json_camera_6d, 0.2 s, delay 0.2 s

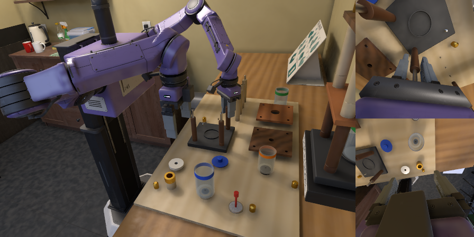R 5 12 667, 11 84 53, -39 52 -76, 94. L 205 -26 967, 10 84 53, -39 -46 80, 32. Base. Camera 627, -10 -84 -53
{"right": {"position": [0.005, 0.012, 0.667], "rotation": [0.916, 0.125, -0.381, -0.387, 0.525, -0.758], "gripper": 0.094}, "left": {"position": [0.205, -0.026, 0.967], "rotation": [-0.915, 0.286, -0.286, -0.392, -0.457, 0.798], "gripper": 0.032}, "base": [0.000, 0.000, 0.000]}

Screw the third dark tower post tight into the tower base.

{"right": {"position": [0.005, 0.012, 0.667], "rotation": [0.916, 0.124, -0.381, -0.387, 0.525, -0.758], "gripper": 0.094}, "left": {"position": [0.206, -0.026, 0.968], "rotation": [-0.499, 0.503, -0.706, -0.861, -0.195, 0.470], "gripper": 0.032}, "base": [0.000, 0.000, 0.000]}
